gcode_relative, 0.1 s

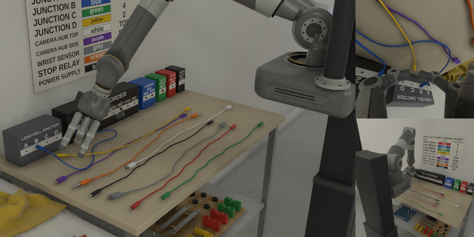R 680 349 67, 30 30 -91, -56 82 8, 18, tips 0 -22 158, 30 125 156, 0 19 160, -30 123 159. Base. Camera -388 1323 761, 52 -76 -40, -82 -58 3

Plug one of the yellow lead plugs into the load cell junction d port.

G91 G1 X-4.0 Y-3.0 Z-4.6 A-0.4 B-0.3 C4.1 S15.7
